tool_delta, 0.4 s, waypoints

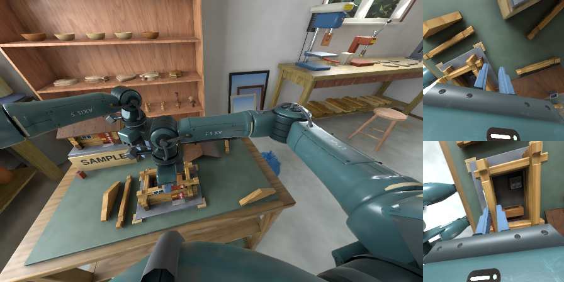R -139 399 251, -15 99 -5, -26 1 97, 14. L -243 373 382, -2 100 0, 41 0 91, 23. Base. Camera 499, 0 64 77, 100 0 0

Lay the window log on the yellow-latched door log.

R508499506500500500496 L505500503500498503500 B500500500
